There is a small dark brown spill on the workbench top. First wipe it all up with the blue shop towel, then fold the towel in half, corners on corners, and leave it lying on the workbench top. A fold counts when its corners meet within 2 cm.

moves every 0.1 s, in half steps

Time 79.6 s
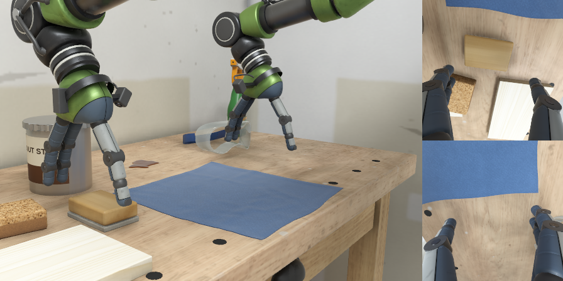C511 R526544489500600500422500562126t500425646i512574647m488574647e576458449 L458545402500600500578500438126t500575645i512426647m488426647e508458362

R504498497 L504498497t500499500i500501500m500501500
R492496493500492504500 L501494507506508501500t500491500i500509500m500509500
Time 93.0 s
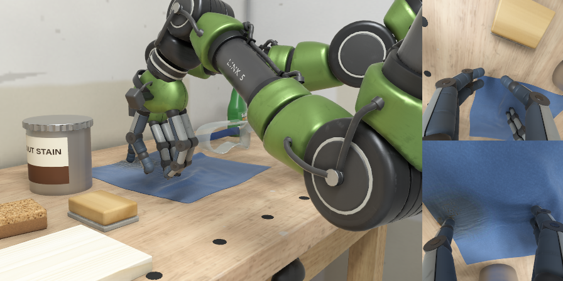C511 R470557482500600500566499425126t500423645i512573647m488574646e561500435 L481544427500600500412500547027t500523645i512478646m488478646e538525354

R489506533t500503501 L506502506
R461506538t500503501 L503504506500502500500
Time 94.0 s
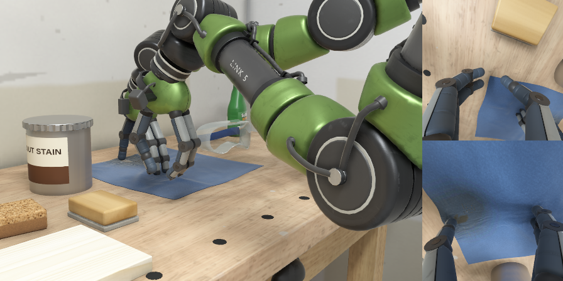C511 R463557488500600500566500425126t500426646i512575646m488575646e553486440 L481545428500600500412500547027t500523645i512478646m488478646e539525354

Rt500497499m500498501
R505506498 L499500502
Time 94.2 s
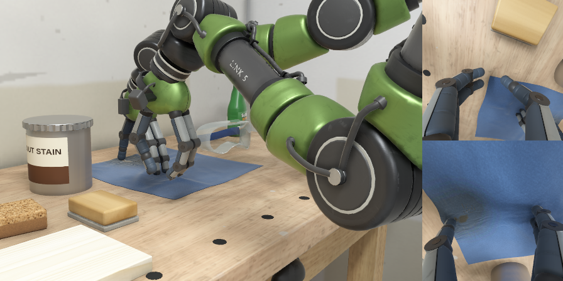C511 R463557488500600500566500425126t500425646i512575647m488575647e553486440 L481545428500600500412500547027t500523645i512478646m488478646e539525354

Ri500498500
Rt500498499m500498500
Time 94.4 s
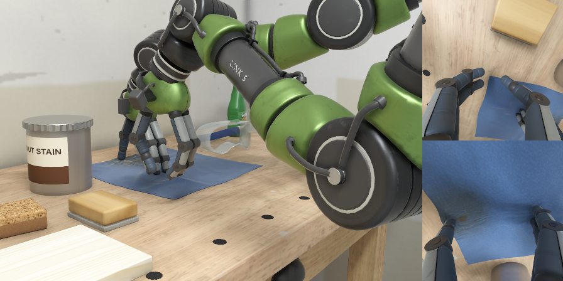C511 R463557488501600500566500425126t500425646i512574647m488574647e553485440 L481545429500600500412500547027t500523645i512478646m488478646e539525354

hold
hold
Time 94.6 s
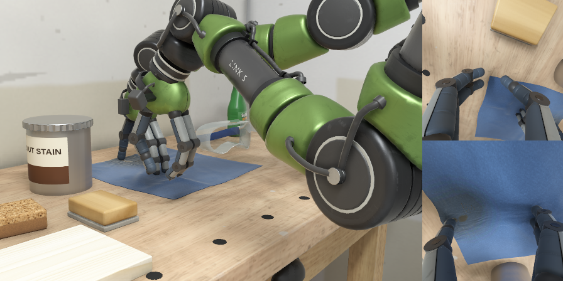C511 R463557488501600500566500425126t500424645i512574646m488574646e553486440 L481545429500600500412500547027t500523645i512478646m488478646e539525354

R504506505
R508506507
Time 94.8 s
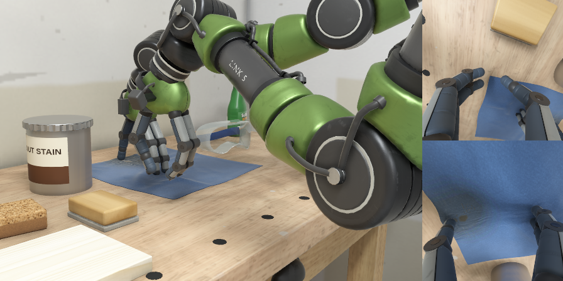C511 R463557488501600500566500425126t500424645i512574646m488574646e553485440 L481545429500600500412500547027t500523645i512478646m488478646e539525354

R516506491
R532506472
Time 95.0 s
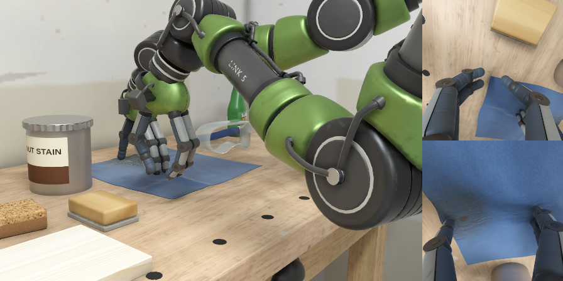C511 R464557487501600500566499425126t500423644i512573647m488573646e553486441 L481545429500600500412500547027t500523645i512478646m488478646e539525354

R548506462t500501500
R557506467i500501501m500499501
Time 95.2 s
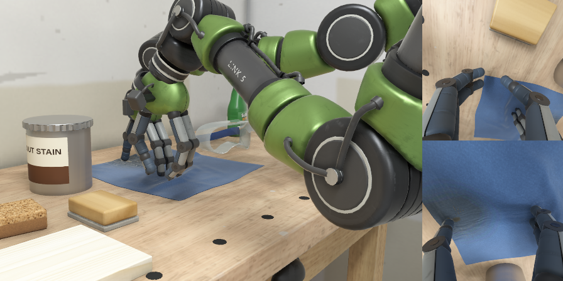C511 R467557484501600499566499425126t500422644i512573647m488573647e557493438 L481545429500600500412500547027t500523645i512478646m488478646e539525354

R539506496t500503501
R506506522i500501500
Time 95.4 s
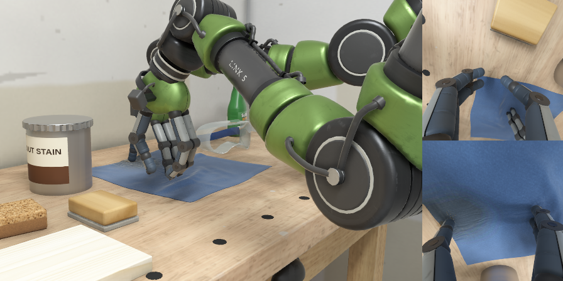C511 R470557484501600499566499425126t500424644i512574647m488574647e561499436 L481545429500600500412500547027t500523645i512478646m488478646e539525354

R473506537t500503502
R458506531m500499501
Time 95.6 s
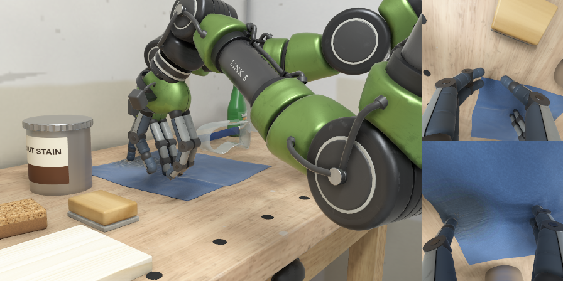C511 R467557487501600500566499425126t500426646i512574647m488574647e559495438 L481545428500600500412500547027t500523645i512478646m488478646e539525354

R474506502m500499500
R506508472
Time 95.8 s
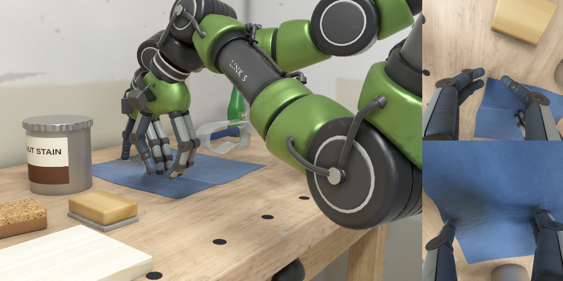C511 R465557488501600500566500425126t500425646i512574647m488573647e554488440 L481545429500600500412500548027t500523645i512478646m488478646e539525354

R538508459t500499499
R554506464
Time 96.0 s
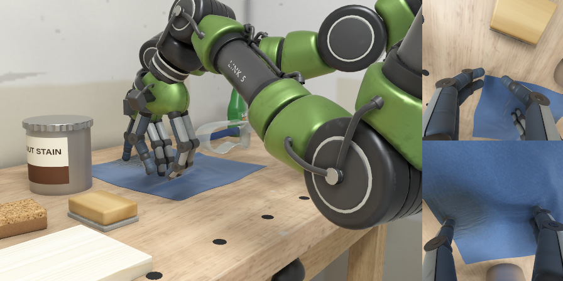C511 R467557485501600500566499425126t500423645i512574647m488573647e557494438 L481545429500600500412500547027t500523645i512478646m488478646e539525354

R538506493
R506506522m500501500
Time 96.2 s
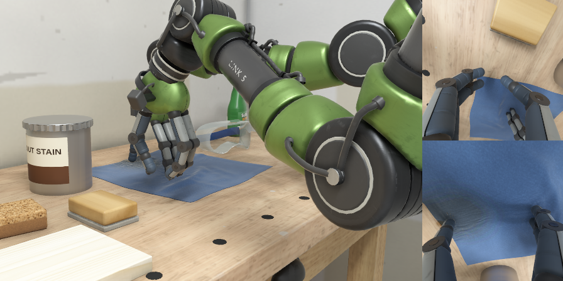C511 R470557484501600499566499425126t500424645i512574647m488573647e561499436 L481545428500600500412500547027t500523645i512478646m488478646e539525354

R471506536t500502501
R456506535t500501501
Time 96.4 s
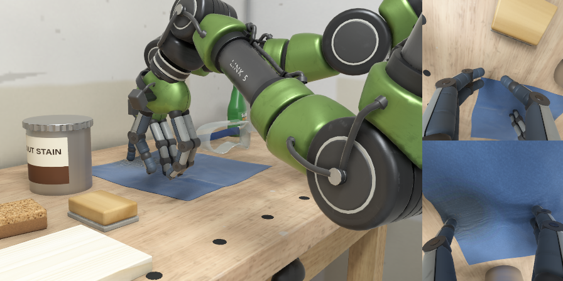C511 R467557487501600500566500425126t500426646i512575647m488575646e559495438 L481545428500600500412500547027t500523645i512478646m488478646e539525354

R463506521i500499500
hold
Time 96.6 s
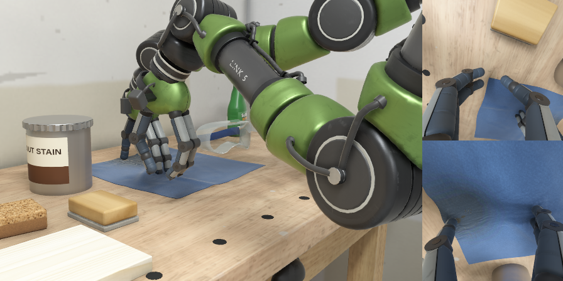C511 R464557489500600500566500425126t500427646i512574646m488575646e553486441 L481545429500600500412500548027t500523645i512478646m488478646e539525354

hold
Rt500498499
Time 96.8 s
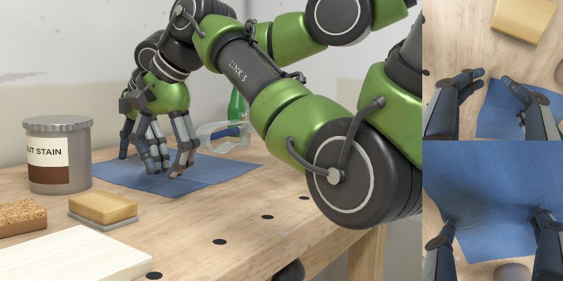C511 R463557489500600500566500425126t500427646i512574646m488575646e552484441 L481545429500600500412500548027t500523645i512478646m488478646e539525354

hold
Rt500498499
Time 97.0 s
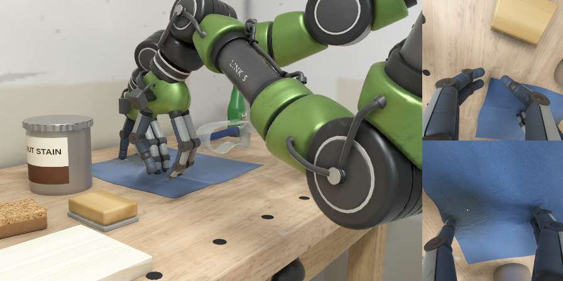C511 R463557489500600500566500425126t500426646i512574646m488575646e552484441 L481545429500600500412500548027t500523645i512478646m488478646e539525354

R506498497t500507499i500491500m500491500 L500500500
R506482497t500511499i500487500m500487500 L502502505500502500500
